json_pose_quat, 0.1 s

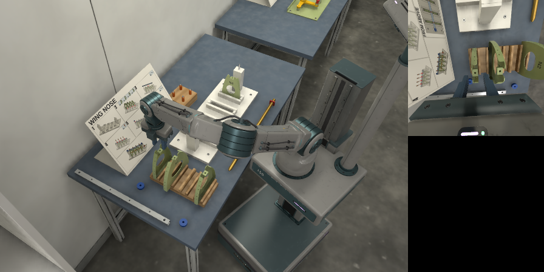R 433 -379 203, 0 0 -100, -33 94 0, 34. Base. Camera 829 341 1255, -41 -47 -78, -75 66 0
{"arm": {"position": [0.433, -0.379, 0.203], "rotation": [0.002, 0.168, -0.986, 0.002], "gripper": 0.034}, "base": [0.000, 0.000, 0.000]}

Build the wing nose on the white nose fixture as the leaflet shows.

{"arm": {"position": [0.433, -0.379, 0.193], "rotation": [0.002, 0.164, -0.986, 0.002]}}
